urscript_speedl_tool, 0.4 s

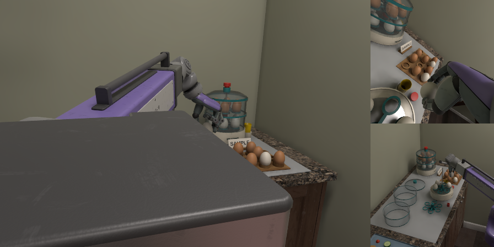R 85 276 918, 0 100 0, 97 0 25, 36, tips 15 18 122, 24 68 123, 7 69 123, -8 29 64, -17 31 57. Base. Camera 440, 1 27 96, 100 -3 0

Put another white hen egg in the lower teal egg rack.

speedl(in_tool([-0.043, -0.171, -0.007, -0.01, 0.00, 0.70]), a=5)
rq_move(198)
set_thumb([0.000, 0.000, 0.000])
set_index([0.000, 0.000, 0.000])
set_middle([0.000, 0.000, 0.000])
set_ring([0.000, 0.000, 0.000])
set_little([0.000, 0.000, 0.000])
set_base([0.000, 0.000, 0.000])
